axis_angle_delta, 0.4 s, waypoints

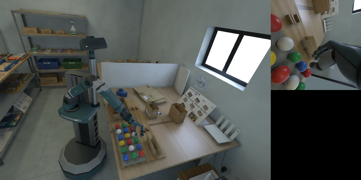R 130 675 891, 47 29 -83, -53 85 0, 19, tips 15 30 124, 24 63 125, 7 64 125. Base. Camera 870 749 1761, -84 -17 -51, -25 96 10

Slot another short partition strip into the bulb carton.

position: -0.9 11.0 -2.5; rotation: -0.17 0.03 0.98 1.0; gripper: 1.9; thumb: 0.0 0.0 0.0; index: 0.0 0.1 0.0; middle: 0.0 0.1 0.0
base: 0.0 0.0 0.0
